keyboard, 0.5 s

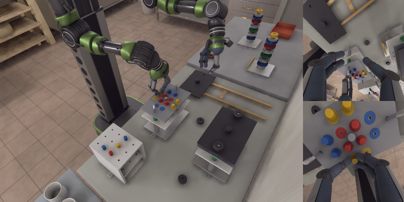R -16 624 647, -4 100 -3, -86 -5 -51, 9, tips 0 -13 145, 12 13 146, -12 12 146. L 204 546 691, -20 98 -9, 25 -4 -97, 43, tips 0 31 145, 12 -29 147, -12 -29 146. Base. Camera 800, -6 73 68, 100 9 0

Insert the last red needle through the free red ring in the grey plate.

R> a8 r33 s12 e1 z6 thumb 0 -3 0 index 0 2 0 middle 0 2 0
